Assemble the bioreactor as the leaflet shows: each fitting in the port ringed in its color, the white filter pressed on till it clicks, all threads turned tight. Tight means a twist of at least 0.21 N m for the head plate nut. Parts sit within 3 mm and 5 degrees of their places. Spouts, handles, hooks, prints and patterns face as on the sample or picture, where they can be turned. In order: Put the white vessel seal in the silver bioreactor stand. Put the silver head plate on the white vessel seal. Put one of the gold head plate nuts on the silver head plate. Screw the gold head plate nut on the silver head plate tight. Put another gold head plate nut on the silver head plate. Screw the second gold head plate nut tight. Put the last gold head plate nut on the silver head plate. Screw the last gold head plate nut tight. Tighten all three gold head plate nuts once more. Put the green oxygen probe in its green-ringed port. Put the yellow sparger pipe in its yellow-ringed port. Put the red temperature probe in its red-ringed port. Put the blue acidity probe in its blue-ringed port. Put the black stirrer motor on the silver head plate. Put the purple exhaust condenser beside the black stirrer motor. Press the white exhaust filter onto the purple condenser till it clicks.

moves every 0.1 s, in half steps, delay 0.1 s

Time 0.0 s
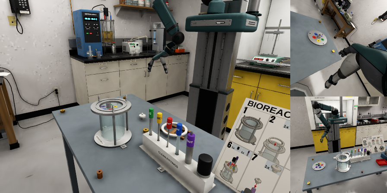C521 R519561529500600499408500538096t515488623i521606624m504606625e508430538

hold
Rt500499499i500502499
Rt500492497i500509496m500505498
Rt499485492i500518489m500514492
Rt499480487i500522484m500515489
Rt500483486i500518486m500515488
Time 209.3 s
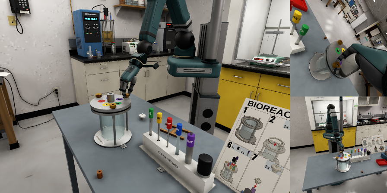C521 R478570441489599504440496420009t515529624i516562626m506544565e524439492

R493498507488528485500
R493500509486528486500
R491500509486528486500
R491500511484528488500
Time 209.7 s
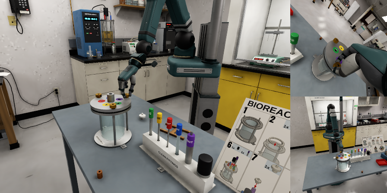C521 R478570440500600495425497434008t514529624i517561626m506544564e524439492

R491500511484528488500
R492500513484528488500
R492500513482528488500t509532487m500501499
R492500515481528490500
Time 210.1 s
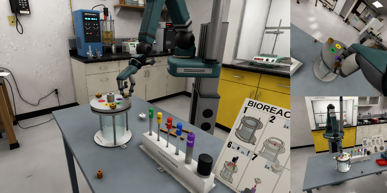C521 R478570440506598483414497449008t512529624i517561626m506544564e523439492

R492500515481526492500
R494500515485522494500t511532487
R494500513489514495500
Rt505531487
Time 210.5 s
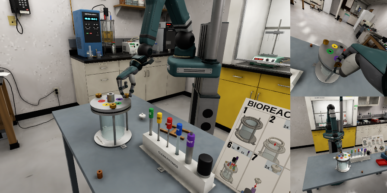C521 R477570440508595470407496464003t520534623i518558625m506545563e522440492

Rt496523489
Rt495513494i505473486
hold
R503498522
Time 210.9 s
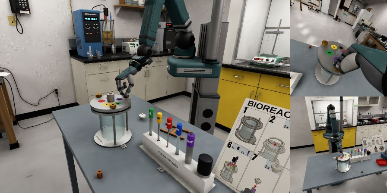C521 R476570439507595468406496465000t524547619i517552624m506545563e521441492

R505498522502502498500i505474485
hold
hold
R501498506500500500500
hold
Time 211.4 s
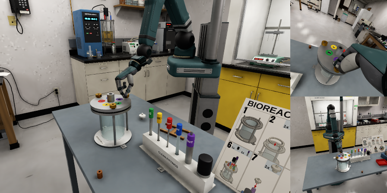C521 R476570439508595468406496466000t525547619i517552624m506545563e521440492

R501496510t495516492i505472485
hold
R501498504500500500500
Rt495518492i506471484
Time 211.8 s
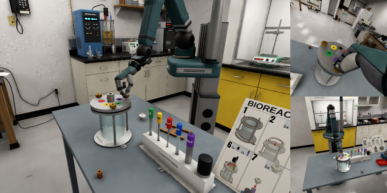C521 R476570439508594468406496466000t524547619i517550624m506545563e521441491

Rt495518491i505472484
Rt496518490
Rt496518489
R500500502500500500500t496517489i505473484
Rt496516489
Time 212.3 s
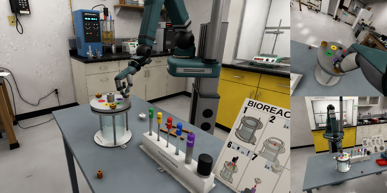C521 R476570439508594468406496466000t525547620i517550624m506545563e521441491

Ri504474485
Rt496516489i504475485
Rt498513491i503478488
Rt496500497i499494497m500499504
Rt493481502i496517503m500499506
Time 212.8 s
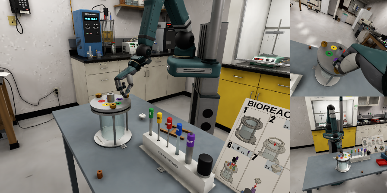C521 R475570439508594467406496466000t526545618i518548624m506545563e521441491

Rt492472504i495529505m500498507
Rt493474504m500500504
Rt492479503m500500502
R500500502t493491502i499505500m500500502
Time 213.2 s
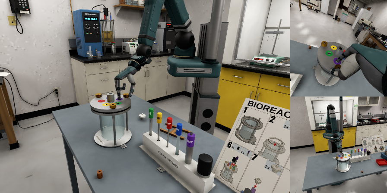C521 R476570439508594468406496466027t518518622i513576629m506544570e521441491

Rt497500502i499501500m500500502
Rt500504501m500500502
Rt501505501m500500502
hold
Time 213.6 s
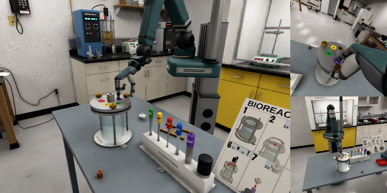C521 R476570439508594468406496466028t515518623i513577629m506544572e521441491

Rt500502500m500500502
Rt500502500
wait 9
R500496502t499501501
R503480512502500500500
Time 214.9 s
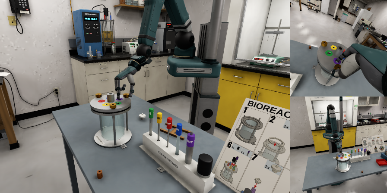C521 R476570439508594468406496466024t516521624i513577629m507544575e521441491

R507462521
R496446515505496505500
R480444503509488509500
R469460496513484510500
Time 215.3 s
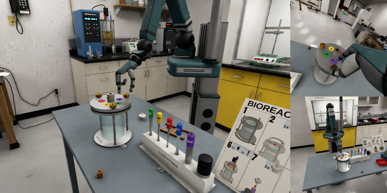C521 R476563442507595470407495465024t515522625i513577629m507544575e527436497

R467480496516482512500
R467492496516482514500
R467500496514482514500
R467504496516482512500
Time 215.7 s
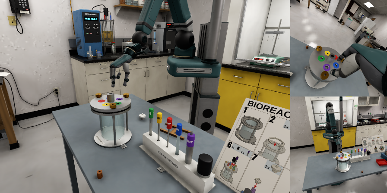C521 R469557441501598481413492452024t515522625i513577629m507544575e528435500

R467506498516482512500
R469506498516480514500
R469506498516480514500
R467508496516480512500
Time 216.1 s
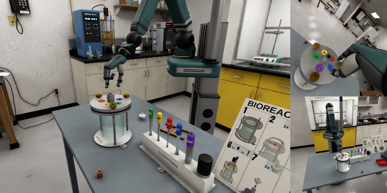C521 R461558441492600494423490437024t515522625i513577629m507544575e524437497

R467506496516480512500
R467506498516480512500
R467506498516480514500
R467510496516480514500
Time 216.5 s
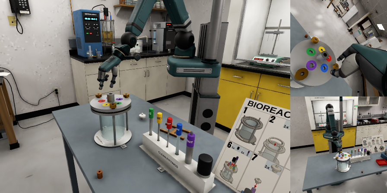C521 R454560441484599503433492427024t515522625i513577629m507544575e521439496

R469514496516480512500
R473526497515482510500
R476536499511484509500
R486538500507492507500
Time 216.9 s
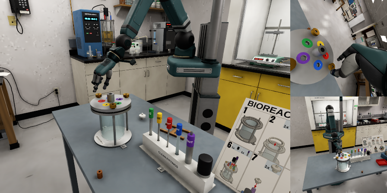C521 R447563440474596512445496416024t515522625i513577629m507544575e516443493

R496536501
R500522500500500500500
R500506500
hold
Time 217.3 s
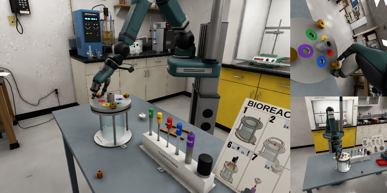C521 R445570440471595514449497414024t515522625i513577629m507544575e511447490

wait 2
Rt500505500i501482499
Ri501479498
Rt500505500i501483498
Rt500505500
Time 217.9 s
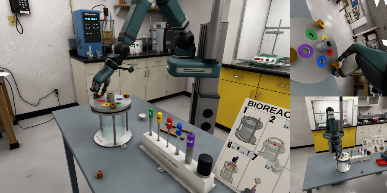C521 R445570440471595514449497414014t515525625i514565628m507544575e511447490

Rt501507498i502485496m500500499
Rt502520494i504472491m500500497
Rt503531488i507461482
Rt504535486i503459479m500500497
